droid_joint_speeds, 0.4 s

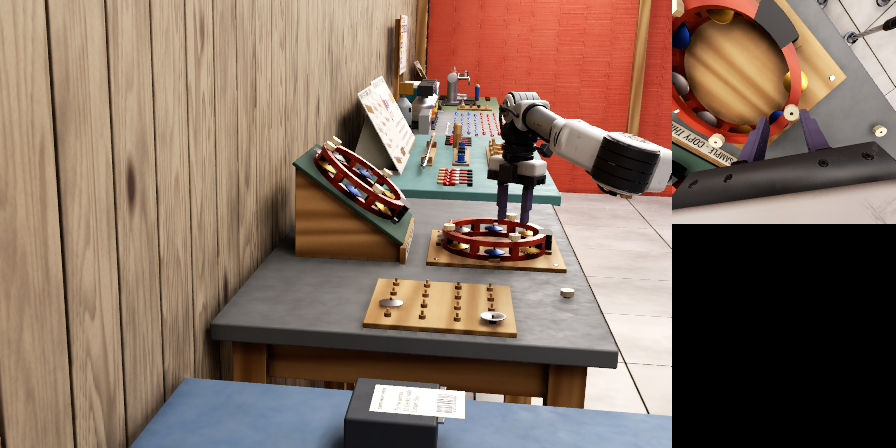R joints -51 97 76 124 77 97 53, 619 -79 103, 1 -1 -100, -79 61 -1, 42. Torso joints 561. Base. Camera 844 1645 490, 8 -97 -23, -100 -9 1

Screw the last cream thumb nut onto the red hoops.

[-0.40, 0.00, -0.03, 0.18, -0.06, -0.02, -0.51, 0.61, 0.000, 0.000, 0.000, 0.000]
